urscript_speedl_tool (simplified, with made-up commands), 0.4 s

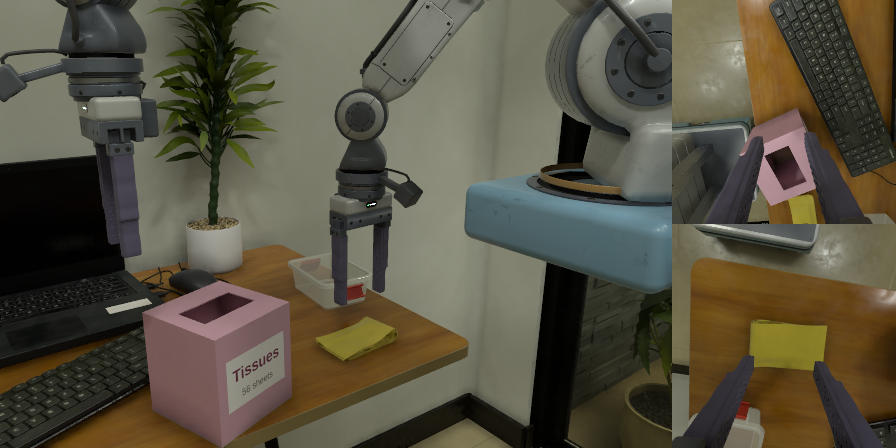R 33 301 726, 0 100 0, -78 0 -63, 60. L -213 162 526, 0 100 0, -57 0 82, 41. Camera 1134, 0 27 96, 100 0 0

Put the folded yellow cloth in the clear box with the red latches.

right: speedl(in_tool([0.002, 0.006, 0.103, 0.00, 0.00, 0.00]), a=5)
right: rq_move(64)
left: speedl(in_tool([0.000, 0.000, 0.000, 0.00, 0.00, 0.00]), a=5)
left: rq_move(125)
